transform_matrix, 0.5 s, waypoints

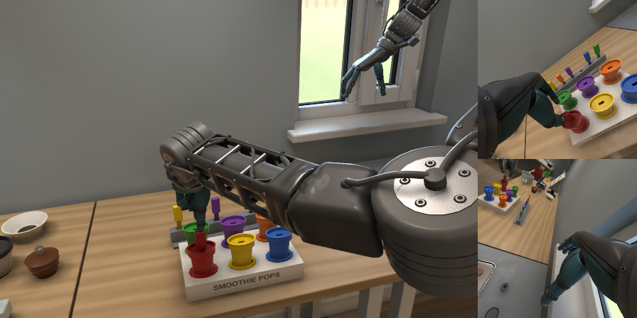R 355 -379 293, 0 0 -100, 91 42 0, 96, tips 15 -12 123, 21 106 124, 4 106 125, -13 107 122. L 581 281 168, 2 -1 -100, -64 77 -2, 16, tips 15 -25 125, 15 -68 126, 7 -44 75, -10 -41 66. Base. Camera 235 801 568, 40 -83 -40, -91 -42 -4
right matrix: -0.417 0.909 -0.003 0.355 0.909 0.417 0.001 -0.379 0.002 -0.002 -1.000 0.293; gripper: 0.096; thumb: 0.015 -0.012 0.123; index: 0.021 0.106 0.124; middle: 0.004 0.106 0.125; ring: -0.013 0.107 0.122
left matrix: -0.769 -0.639 0.016 0.581 -0.639 0.769 -0.007 0.281 -0.008 -0.015 -1.000 0.168; gripper: 0.016; thumb: 0.015 -0.025 0.125; index: 0.015 -0.068 0.126; middle: 0.007 -0.044 0.075; ring: -0.010 -0.041 0.066
base: 0.000 0.000 0.000

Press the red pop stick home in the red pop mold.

left matrix: -0.777 -0.629 0.005 0.589 -0.629 0.777 0.009 0.270 -0.009 0.004 -1.000 0.159; index: 0.015 -0.069 0.126; middle: 0.007 -0.043 0.074
